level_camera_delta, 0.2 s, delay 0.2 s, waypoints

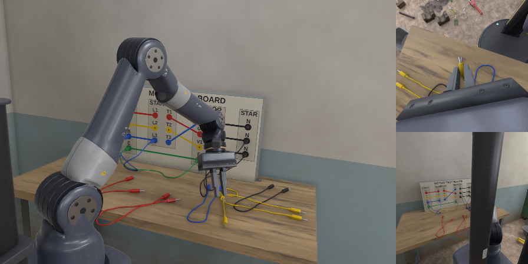R 90 411 882, 15 87 -48, -95 0 -30, 12. Base. Camera 503, 1 25 97, 100 -5 0

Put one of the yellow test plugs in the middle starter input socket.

R440480510500464501488 B500500500
